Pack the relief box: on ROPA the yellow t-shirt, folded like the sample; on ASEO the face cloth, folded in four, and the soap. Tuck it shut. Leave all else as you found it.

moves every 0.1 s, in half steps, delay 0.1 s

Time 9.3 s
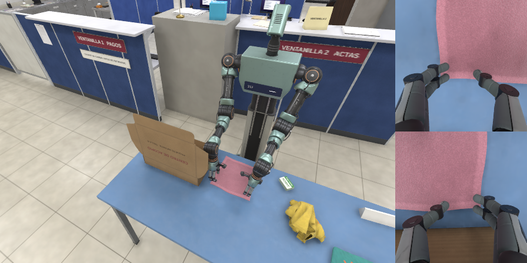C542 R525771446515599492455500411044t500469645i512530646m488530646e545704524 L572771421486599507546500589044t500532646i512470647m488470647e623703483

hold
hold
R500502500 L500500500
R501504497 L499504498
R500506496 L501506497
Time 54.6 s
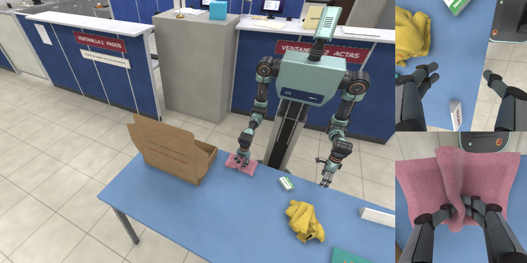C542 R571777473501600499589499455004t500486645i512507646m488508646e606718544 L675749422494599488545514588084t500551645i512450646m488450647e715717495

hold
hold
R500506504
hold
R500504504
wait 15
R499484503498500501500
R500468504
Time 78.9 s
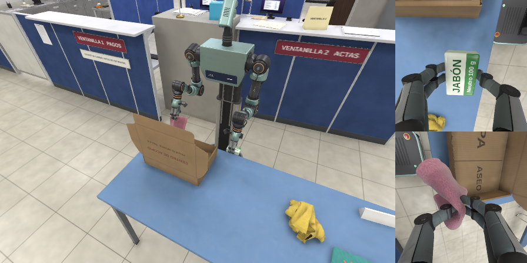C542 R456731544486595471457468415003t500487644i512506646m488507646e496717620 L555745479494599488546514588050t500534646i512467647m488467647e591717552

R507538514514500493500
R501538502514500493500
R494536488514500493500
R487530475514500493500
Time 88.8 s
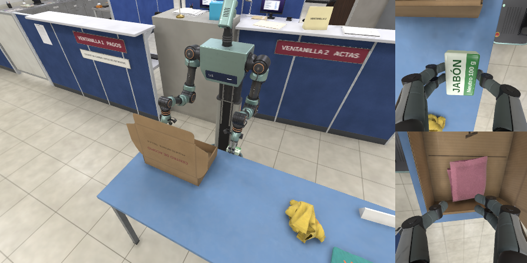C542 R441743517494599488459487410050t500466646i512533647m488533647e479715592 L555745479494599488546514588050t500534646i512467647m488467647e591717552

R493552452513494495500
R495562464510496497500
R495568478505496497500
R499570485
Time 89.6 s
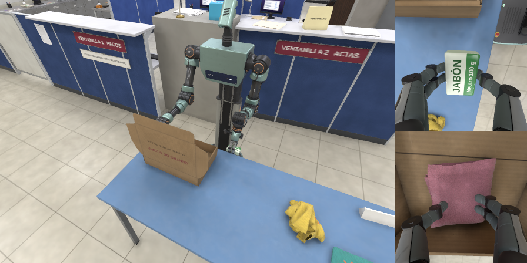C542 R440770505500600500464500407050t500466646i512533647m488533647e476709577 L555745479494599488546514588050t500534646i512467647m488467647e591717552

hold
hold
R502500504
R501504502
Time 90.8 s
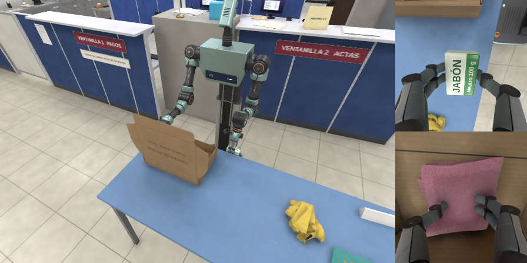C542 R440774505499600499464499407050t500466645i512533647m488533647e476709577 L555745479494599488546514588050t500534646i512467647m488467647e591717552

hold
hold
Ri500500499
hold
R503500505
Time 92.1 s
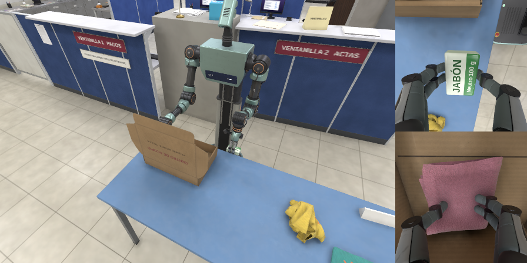C542 R443773510499600499459499409050t500466645i512533646m488533646e479712581 L555745479494599488546514588050t500534646i512467647m488467647e591717552

R509500518500506500500
R509498518
R510498515500504500500m500501501
R508500512
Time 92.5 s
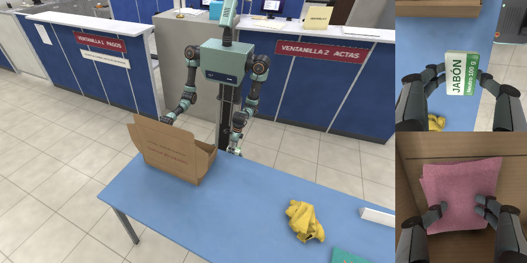C542 R445773513499600499456499410050t500466645i512533647m488533646e481713585 L555745479494599488546514588050t500534646i512467647m488467647e591717552

R504500507500502500500
hold
Rm500499500
hold
R499482503
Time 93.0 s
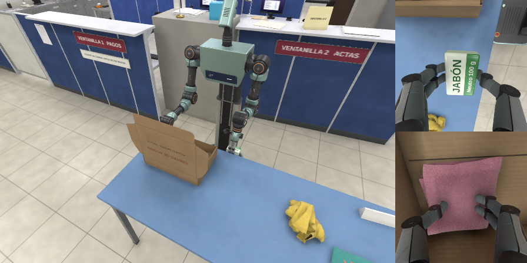C542 R446773514499600499455499411050t500466645i512533647m488534647e482713586 L555745479494599488546514588050t500534646i512467647m488467647e591717552

R500454504
R499434507496502500500
R501428511492502502500
R500428518491500505500
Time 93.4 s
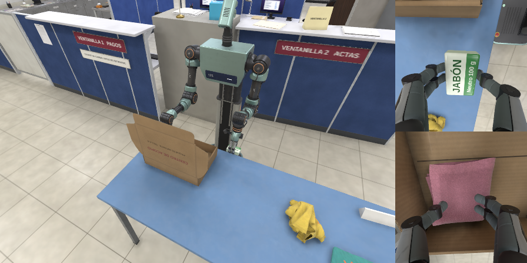C542 R445765514499600498455498411050t500466645i512533647m488533647e482714587 L555745479494599488546514588050t500534646i512467647m488467647e591717552

R501432524491500505500
R502436535489500505500
R501440542489500505500
R501448551489500505500
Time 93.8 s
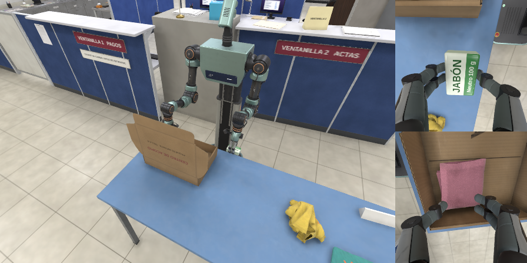C542 R445751519496599490455489412050t500466645i512533647m488533647e483715593 L555745479494599488546514588050t500534646i512467647m488467647e591717552

R502456557489500505500
R501464563489500505500
R500470565489500505500
R500478570489500505500
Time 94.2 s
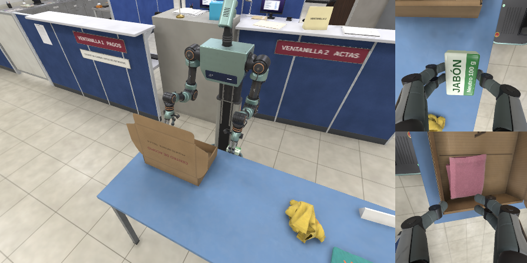C542 R446741531491598482455480413050t500466645i512533647m488533647e481717607 L555745479494599488546514588050t500534646i512467647m488467647e591717552

R502484573491500505500
R502490557495500503500
R501496529
hold
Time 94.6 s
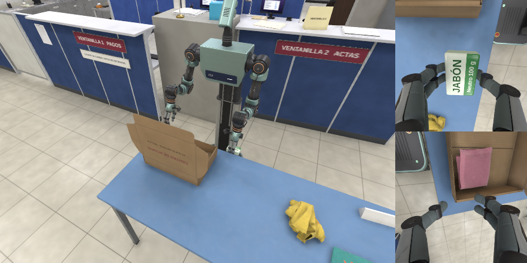C542 R446738544488596476456473414050t500466645i512533647m488533647e473714628 L555745479494599488546514588050t500534646i512467647m488467647e591717552

R502500499500500500500
hold
hold
B500498500
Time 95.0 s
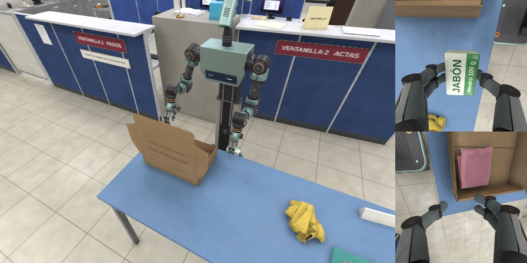C542 R446738545488596476456473414050t500466645i512533647m488533647e471713630 L555745478494599488546514588050t500534646i512467647m488467647e591717552

B501491500
B502482500
B503472500
B504462501
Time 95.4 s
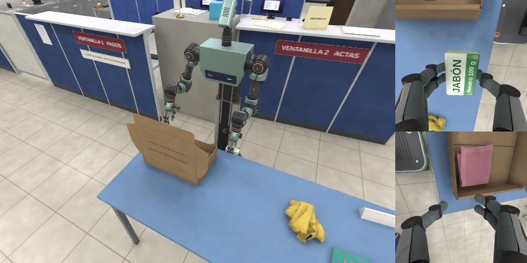C542 R443737546487596476456472414050t500466645i512533647m488533647e468713631 L552745480493599488545514588050t500534646i512467647m488467647e588717553

B505454501
B505448501
B505441500
B506436500
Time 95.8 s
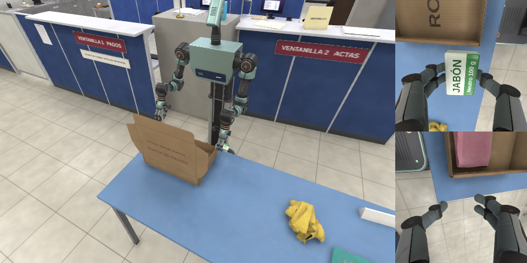C542 R425738553488596476456473414050t500466645i512533647m488533647e451713638 L534745487494599488545514588050t500534646i512467647m488467647e570717560

B507433501
B507432501
B507430501
B507431501
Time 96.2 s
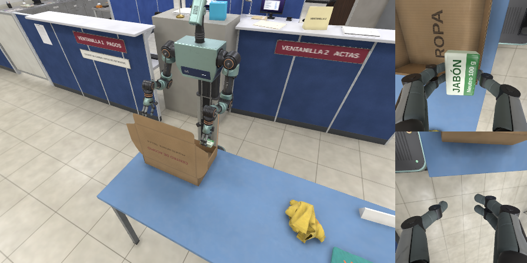C542 R399738563488596475457473414050t500466645i512533647m488533647e424713648 L508745497494599488545514588050t500534646i512467647m488467647e544717570

B507433501
B507436500
B506441500
B505447501
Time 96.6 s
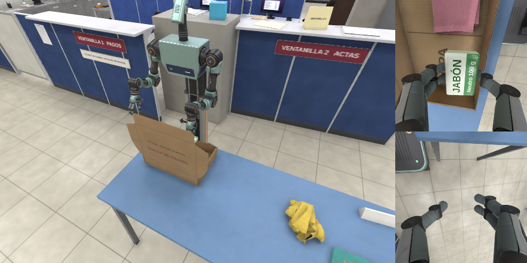C542 R372738573488596475457473414050t500466645i512533647m488533647e397713658 L481745508494599488545514588050t500534646i512467647m488467647e518717581

B504454501
B504463500
B503471500
B502481500
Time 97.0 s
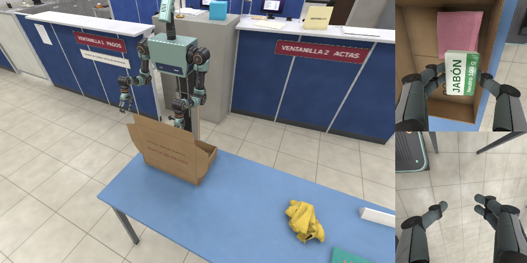C542 R353738581488596475457473414050t500466645i512533647m488533647e379713665 L462745515494599488545514588050t500534646i512467647m488467647e499717588

B501491500
hold
R506496499
hold
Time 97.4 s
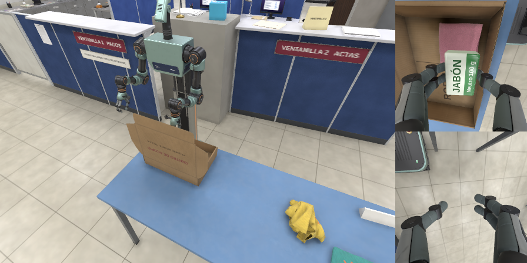C542 R348738582488596475457473414050t500466645i512533647m488533647e374713667 L457745517494599488545514588050t500534646i512467647m488467647e494717590

hold
hold
L489498492499514498500
L484498481498526496500
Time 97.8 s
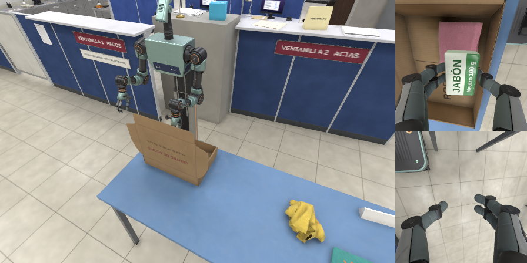C542 R349738582488596475457473414050t500466645i512533647m488533647e374713667 L458745517494599488545514588050t500534646i512467647m488467647e494717590

L481498476498532496500
L479498477500532496500
L480498479501532497500
L481500480499532498500
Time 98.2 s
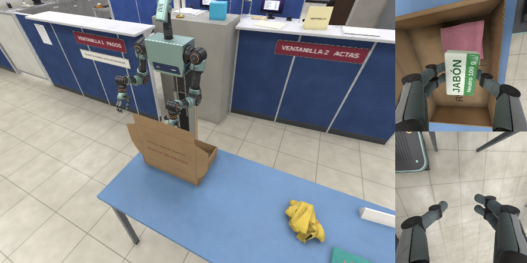C542 R348738582488596475457473414050t500466645i512533647m488533647e374713667 L454745512494599489563513577050t500534646i512467647m488467647e489717585

L481500480498532496500
L480498479498532496500
L483500479498532496500
L484502481498532496500
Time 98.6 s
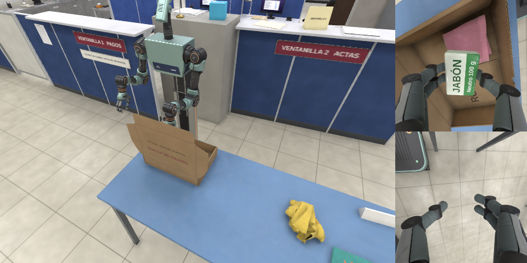C542 R348738582488596475457473414050t500466645i512533647m488533647e374713667 L449746507494599490580511560050t500534646i512467647m488467647e485715580

L484500481498532496500
L484500481498532496500
L484500481499532498500
L484502481499532498500
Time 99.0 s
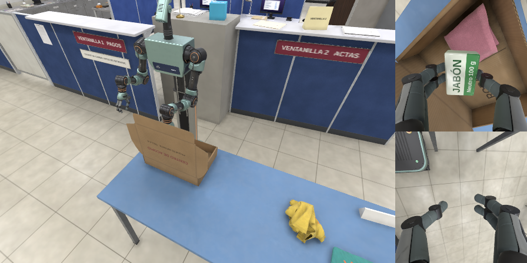C542 R348738582488596475457473414050t500466645i512533647m488533647e374713667 L445746503494599490592509539050t500534646i512467647m488467647e482714576

L486502480498532496500
L487504482498532496500
L487504482498532496500
L487504482498530496500
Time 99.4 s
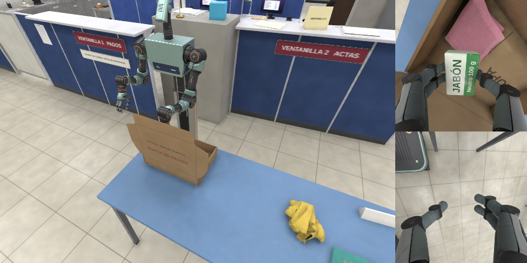C542 R348738582488596475457473414050t500466645i512533647m488533647e374713667 L442747498494599491599507515050t500534646i512467647m488467647e479712572

L487504482498532496500
L487504484500532496500
L487504484498532496500
L487506484499532498500
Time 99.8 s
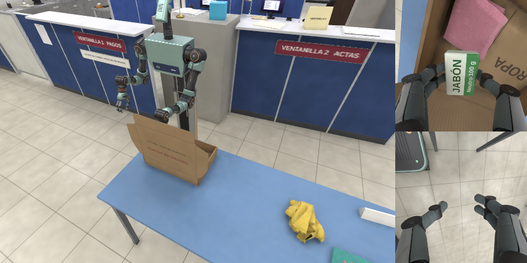C542 R348738582488596475457473414050t500466645i512533647m488533647e374713667 L439749495496600492600504492050t500534646i512467647m488467647e477710568

L489506483499532498500
L489508483498532496500
L488520481500528496500
L488536481503520496500
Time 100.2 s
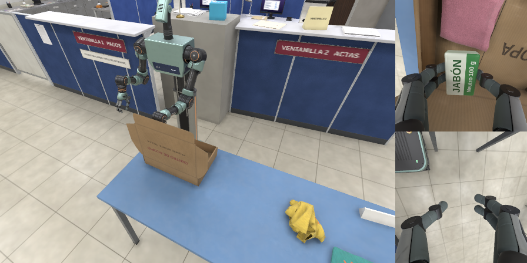C542 R348738582488596475457473414050t500466645i512533647m488533647e374713667 L436751490496600492595501469050t500534646i512467647m488467647e475708564

L491550482502514499500
L491560487502510499500
L492564488502508499500
L495560489502506499500
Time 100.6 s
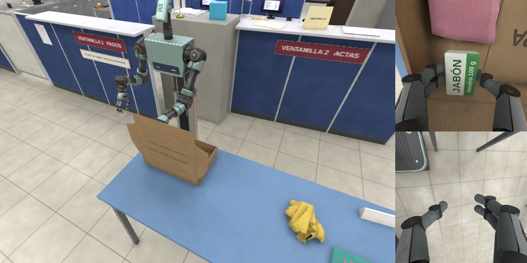C542 R348738582488596475457473414050t500466645i512533647m488533647e374713667 L433761487497600495590500457050t500534646i512467647m488467647e474706560

L499536494
L502510499
hold
hold
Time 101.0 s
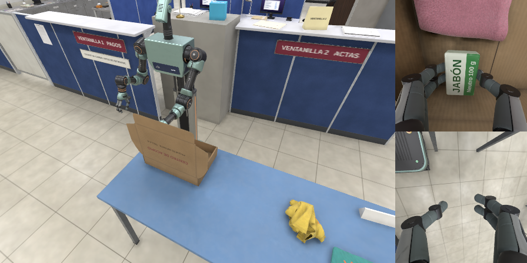C542 R348738582488596475457473414050t500466645i512533647m488533647e374713667 L432770485498600496589500455050t500534646i512467647m488467647e473704557

hold
L501498502
L501502502
L501506502
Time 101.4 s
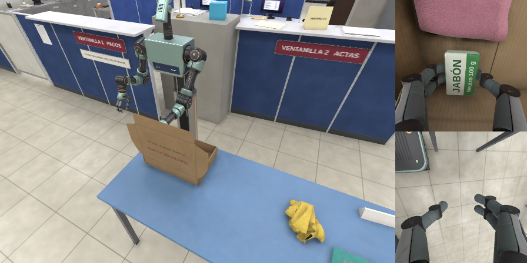C542 R348738582488596475457473414050t500466645i512533647m488533647e374713667 L433770485498600495589500455050t500534646i512467647m488467647e473704557

L501508502502500499500
L501508502
L503508501
L503510501
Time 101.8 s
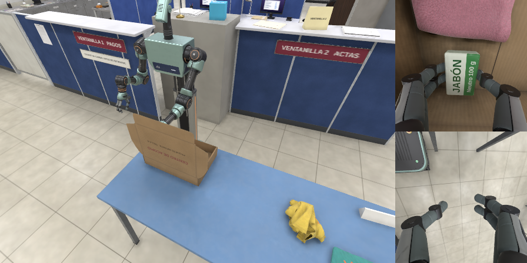C542 R348738582488596475457473414050t500466645i512533647m488533647e374713667 L432772485498600496589500455050t500534646i512467647m488467647e473703556

L501510502502502499500
L501510502
L501508502
L503508501
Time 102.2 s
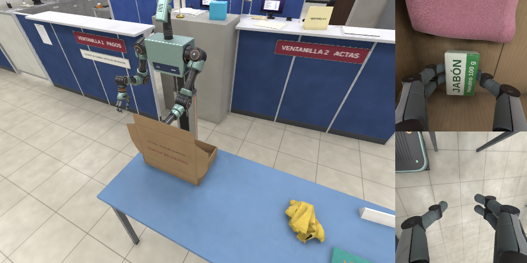C542 R348738582488596475457473414050t500466645i512533647m488533647e374713667 L432775485499600497589500454050t500534646i512467647m488467647e472702555

L503508501502500499500
L503508501
L501498502500500500500
L502496504
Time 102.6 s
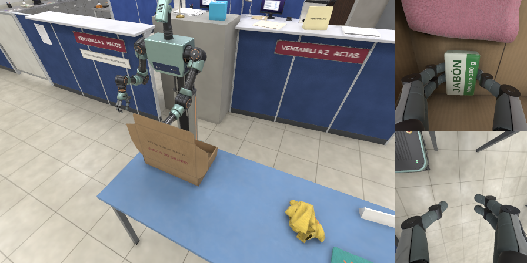C542 R348738582488596475457472414050t500466645i512533647m488533647e374713667 L432776485499600498589500454050t500534646i512467646m488467647e472701554

hold
hold
hold
hold
L503498501t500489498i500509499m500508499
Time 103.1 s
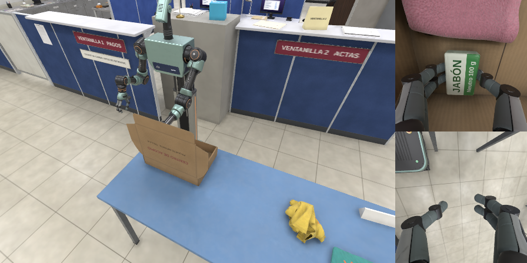C542 R348738582488596475457473414050t500466645i512533647m488533647e374713667 L432776485499600498589500454050t500534646i512467646m488467647e472702554

Lt500496500i500503500m500503500
Lt500501500i500499500m500499500
Lt500502500i500498500m500498500
Lt500503500i500497500m500497500
Lt500504500i500496500m500496500
Lt500505500i500495500m500495500
hold
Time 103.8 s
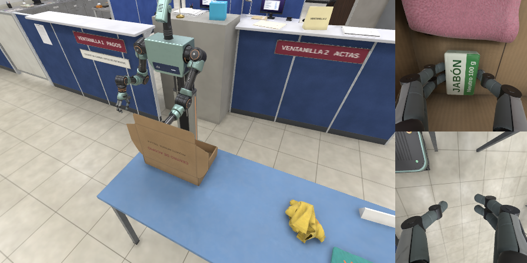C542 R348738582488596475457473414050t500466645i512533647m488533647e374713667 L433776485499600498589500454057t500538646i512464647m488464647e472702554

Li500498500
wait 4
L501498502
hold
hold
L502464504498498501500
L503432505
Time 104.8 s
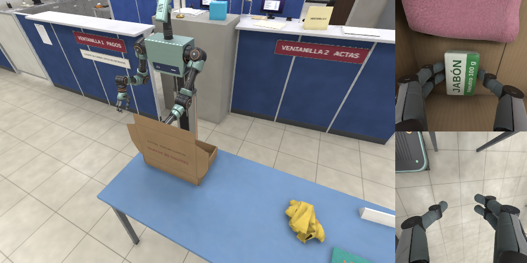C542 R348738582488596475457473414050t500466645i512533647m488533647e374713667 L433776485499600498589500454064t500541646i512460647m488460647e472702554

L507420510496494502500
L513422518495488503500
L521426528495484503500
L527434536496482504500
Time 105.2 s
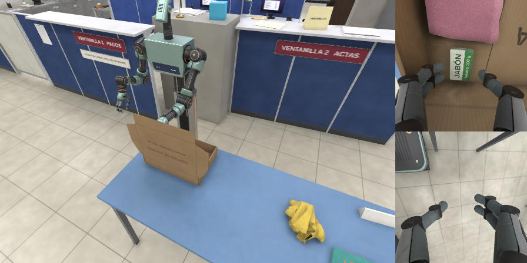C542 R348738582488596475457473414050t500466645i512533647m488533647e374713667 L434761487498600495591500459064t500541646i512460647m488460647e474706560

L532442542496478504500
L533454544496476504500
L532464542496472506500
L531474538499470507500
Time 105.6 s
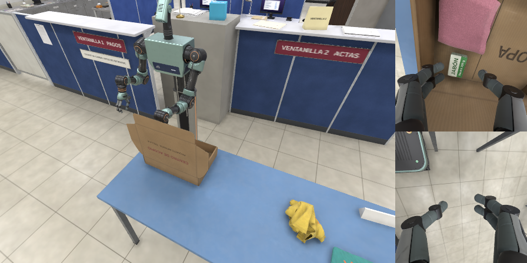C542 R348738582488596475457473414050t500466645i512533647m488533647e374713667 L440749495495599490596502473064t500541646i512460647m488460647e478711569

L529480535499470507500
L529480535499468507500
L529482535499468507500
L531484534499470507500
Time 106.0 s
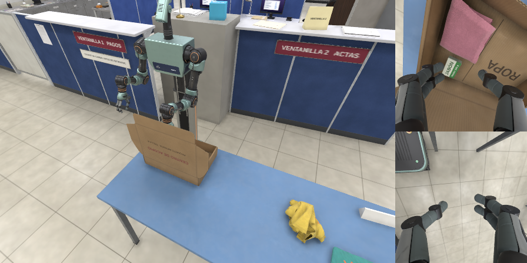C542 R348738582488596475457473414050t500466645i512533647m488533647e374713667 L446744503492599487600507496064t500541646i512460647m488460647e483714577

L531484534498470505500
L529486535498468505500
L527488536499468507500
L528490533499468507500
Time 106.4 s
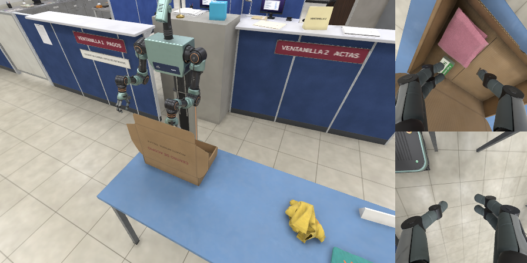C542 R348738582488596475457473414050t500466645i512533647m488533647e374713667 L452741510491598484598512519064t500541646i512460647m488460647e488716584

L530492532497468508500
L530494532497468508500
L528494533499470507500
L526496529499472507500
